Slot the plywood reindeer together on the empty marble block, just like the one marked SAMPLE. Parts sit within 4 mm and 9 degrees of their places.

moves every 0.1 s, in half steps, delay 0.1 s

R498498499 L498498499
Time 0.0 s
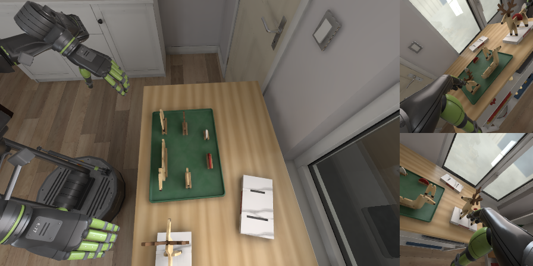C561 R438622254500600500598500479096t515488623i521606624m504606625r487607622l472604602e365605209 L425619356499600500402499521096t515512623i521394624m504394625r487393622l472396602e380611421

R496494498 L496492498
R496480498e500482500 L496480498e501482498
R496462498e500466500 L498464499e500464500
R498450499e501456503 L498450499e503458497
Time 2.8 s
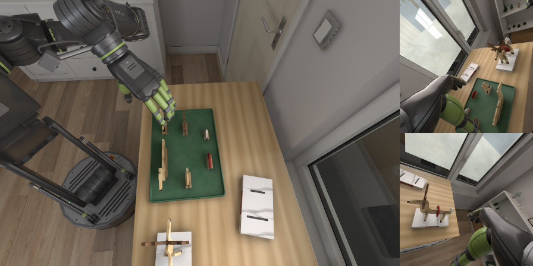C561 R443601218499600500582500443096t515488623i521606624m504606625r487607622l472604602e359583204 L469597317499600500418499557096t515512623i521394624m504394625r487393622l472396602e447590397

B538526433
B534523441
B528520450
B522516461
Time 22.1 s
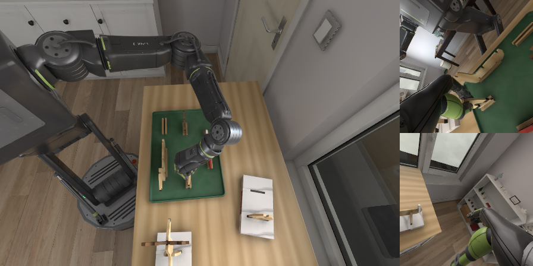C561 R439601193499600500565501424096t515488623i521606624m504606625r487607622l472604602e353583201 L493652297502597474600500507002t515463625i524447627m506446625r490459557l478459551e489595375

L523448493500476500500e501482503
L537452491500464500500e500482504
L553456489500456500500e500486504
L566464486500452500500e504488495
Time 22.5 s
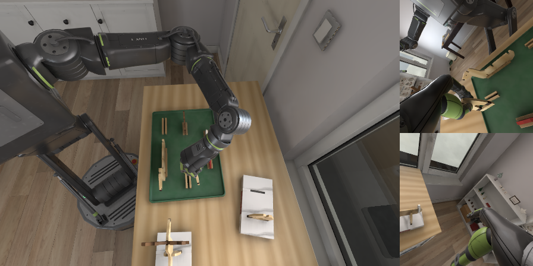C561 R439601193499600500565500424096t515488623i521606624m504606625r487607622l472604602e353583201 L498642295506597475597500523002t514463624i524447626m507445625r490457556l478458551e489592376

L576468484500452500500e507494485
L583472481500452500500e508498477
L588480481498450499500m499505498
L589488479498450499500
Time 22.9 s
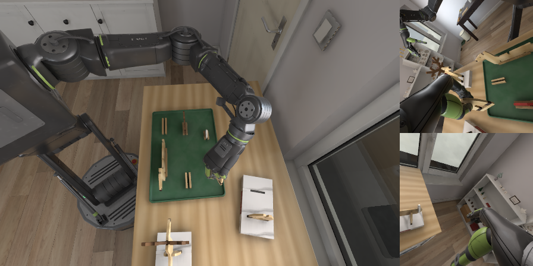C561 R439601193499600500565500424096t515488623i521606624m504606625r487607622l472604602e353583201 L518635291514597480580501559002t514463624i524447626m507445625r490457556l478458551e490590374

L591492480501450498500
L588498481501452498500
L583504481499452497500
L576512482499452497500
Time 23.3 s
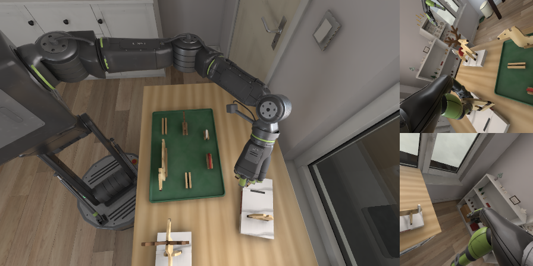C561 R439601193499600500565500424096t515488623i521606624m504606625r487607622l472604602e353583201 L538635287520597486553501585002t514463624i524447626m506445626r490457556l478458551e492591366

L567518484499454497500
L554528487499462497500
L542540490499474497500
L527544495501486498500e501512470
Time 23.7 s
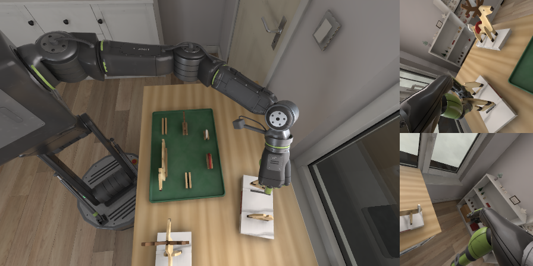C561 R439601193499600500565500424096t515488623i521606624m504606625r487607622l472604602e353583201 L552640284523597492525502597002t514463624i524447626m506445626r490457556l478458551e493592359

L512536497501494498500e498508479
L501522498
hold
hold
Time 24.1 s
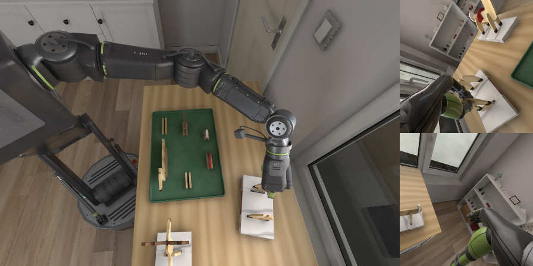C561 R439601193499600500565500424096t515488623i521606624m504606625r487607622l472604602e353583201 L555648283523597494521501598001t514463624i524447626m506445626r490457556l478458551e493594355

L497496501
hold
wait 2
Lt504487496m500506497
L496496500
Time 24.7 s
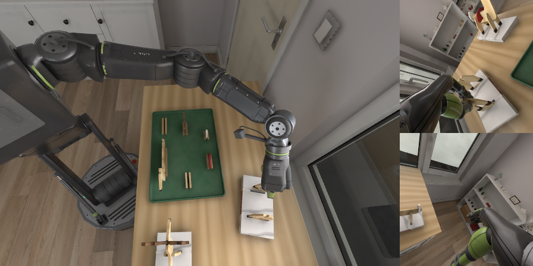C561 R439601193499600500565500424096t515488623i521606624m504606625r487607622l472604602e353583201 L555648283524597494521501598001t514463624i524447626m506445626r490457556l478458551e493595355

hold
L496496500
hold
hold
L495496502498496499500
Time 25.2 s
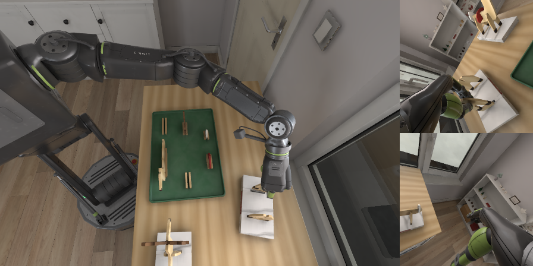C561 R439601193499600500565500424096t515488623i521606624m504606625r487607622l472604602e353583201 L555648283524597494521501598001t514463625i524447626m506445625r490457556l478458551e493595355

L495498502496492500500
L495500502493490501500
L496500500491490500500
L495502502493490501500
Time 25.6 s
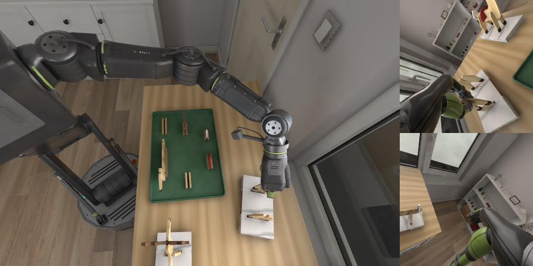C561 R439601193499600500565500424096t515488623i521606624m504606625r487607622l472604602e353583201 L555648283524597491515505599001t514463625i524447626m506445625r490457556l478458551e492595358

L495504502496494500500
L496508500
L496510498498498499500
L496506498
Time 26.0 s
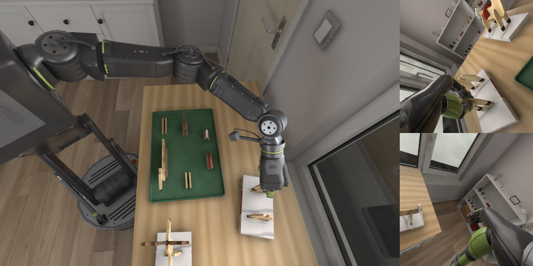C561 R439601193499600500565500424096t515488623i521606624m504606625r487607622l472604602e353583201 L554650284524597490511508599001t514463625i524447626m506445625r490457556l478458551e492596360

L496498500500500500500
L497496501
L497496501
hold
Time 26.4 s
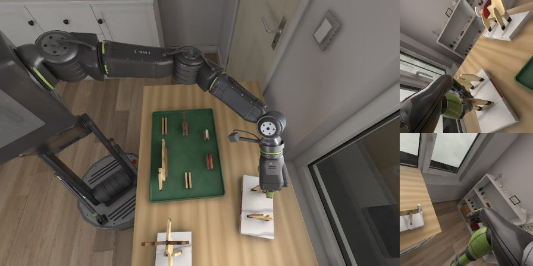C561 R439601193499600500565500424096t515488623i521606624m504606625r487607622l472604602e353583201 L555651283524597490511508599001t514463625i524447626m506445625r490457556l478458551e492597360

L496502500
L497508501
L497508501
L496506500
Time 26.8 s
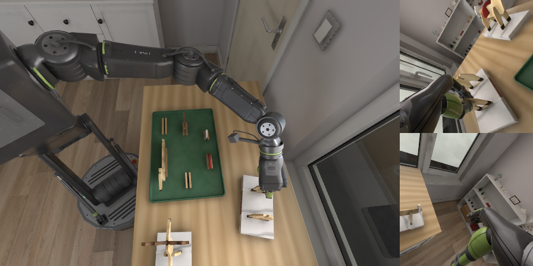C561 R439601193499600500565500424096t515488623i521606624m504606625r487607622l472604602e353583201 L555652283524597490511508599001t514463625i524447626m506445625r490457556l478458551e492597360

L496502500
hold
hold
L497500501t502494498i499505498m500503498
Lt500501500i500501500m500501500
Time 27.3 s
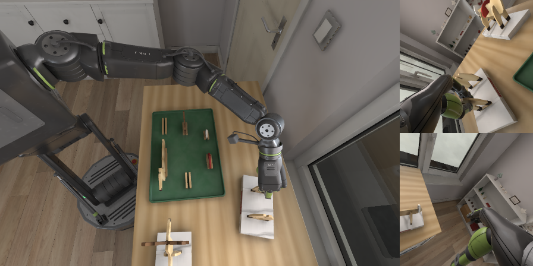C561 R439601193499600500565500424096t515488623i521606624m504606625r487607622l472604602e353583201 L554653283524597490511508599001t514463625i524447626m506445625r490457556l478458551e492598360

Lt500502500i500498500m500498500
Lt500504500i500494501m500495500
Lt501509500i499486499m500489500r500501502l500501501
L497492501t501510500m500490500r500503503l500501504
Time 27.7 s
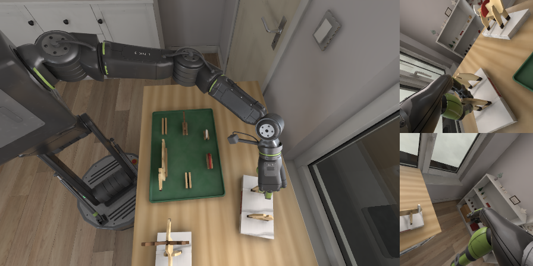C561 R439601193499600500565500424096t515488623i521606624m504606625r487607622l472604602e353583201 L554654283524597490511508599006t514465625i525445627m507443625r490457556l478458551e492598360

L496476500t501505500r500501505l500501503
L496456500r500501503l501501505
L491438500500502500500i500499500r500500502l500500503
L484428506500506500500i500501500r500500502l500500503
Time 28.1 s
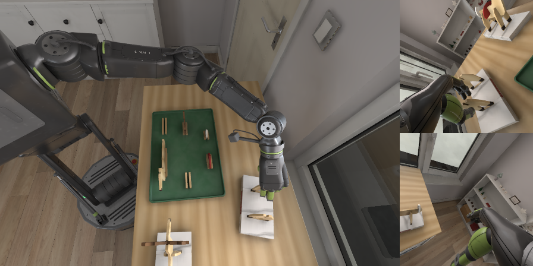C561 R439601193499600500565501424096t515488623i521606624m504606625r487607622l472604602e353583201 L554649283524597490511508599025t515473625i524433626m507433625r490459561l478460555e492596361

L461436513501522498500i500501500r500500502
L437452522503540499500r500500502
L417468528503548499500r500500502l501500501e492484541
L405478534503550499500r500500502
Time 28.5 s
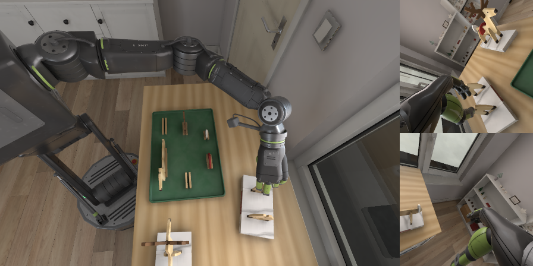C561 R439601193499600500565500424096t515488623i521606624m504606625r487607622l472604602e353583201 L547637286523596487526507596025t515473625i524434626m507433625r490459563l478460558e491592367

L390488538503552499500r500500502l500501501
L382496541503554499500l500501501
L378504541503552499500r500501501
L375510542501550498500
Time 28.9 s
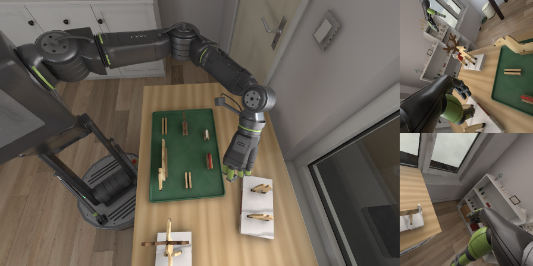C561 R439601193499600500565501424096t515488623i521606624m504606625r487607622l472604602e353583201 L528634292520596481556505583025t515473625i524434626m507433625r490459565l478460559e488589379

L375516542501550498500r500500501
L378520541501550498500
L378526541500552500500
L385532540500552500500
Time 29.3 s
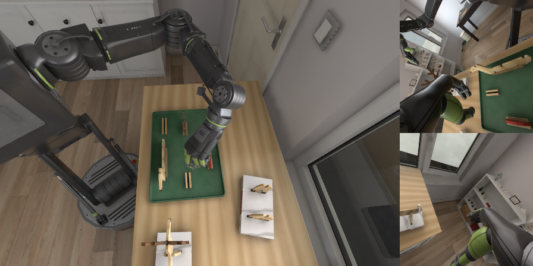C561 R439601193499600500565500424096t515488623i521606624m504606625r487607622l472604602e353583201 L499637302514596475585501553025t515473625i524434626m507433625r490460566l478461559e482587391

L394538535501552498500
L406542532501548498500
L422550526500536500500
L440554521500524500500
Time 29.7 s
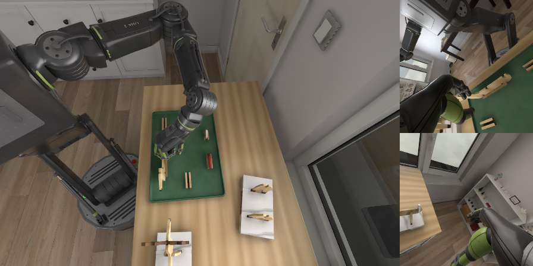C561 R439601193499600500565500424096t515488623i521606624m504606625r487607622l472604602e353583201 L479644309507596472598500522025t515473625i524434626m507433625r490460566l478461559e479585395

L464548512500512500500
L484536506
L495520502
hold
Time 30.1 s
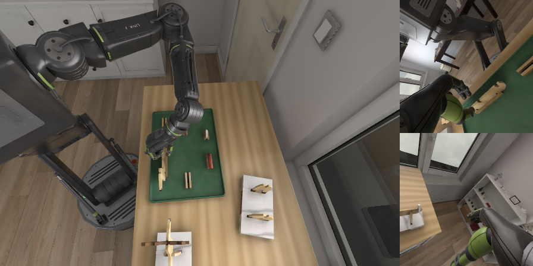C561 R439601193499600500565500424096t515488623i521606624m504606625r487607622l472604602e353583201 L469656313502596471600500507025t515473625i524434626m507433625r490460566l478461559e479587395

hold
hold
L496508498t500494500i500506500m500505500
L495522498
L495532498t500494500i500506500m500505500
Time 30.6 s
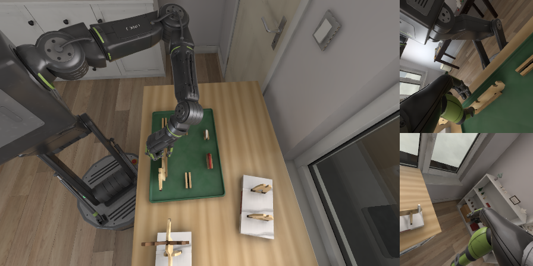C561 R439601193499600500565500424096t515488623i521606624m504606625r487607622l472604602e353583201 L469657313502596471600500507022t515472625i524435626m507434625r490460566l478461559e480587394

L496536498t500495500i500506500m500505500
L497532501t500495500i500506500m500505500
L497528501t499495500i500506500m500505500
L497522501t499494500i500506500m500505500
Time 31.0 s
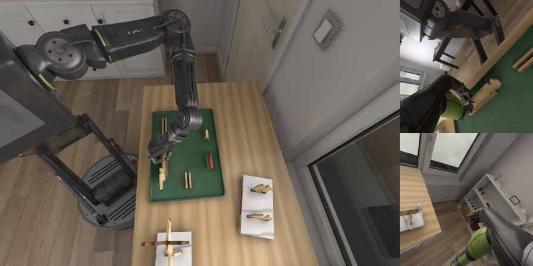C561 R439601193499600500565500424096t515488623i521606624m504606625r487607622l472604602e353583201 L468665313502596471600500507008t516465625i524443626m507441625r490460566l478461559e481590392

L497518501t500499500i500501500m500505500
Lt500497499i499503499
Lt501492497i498506497m499502498r500500499
Lt502486496i498508498m499503498r500500497l501500498
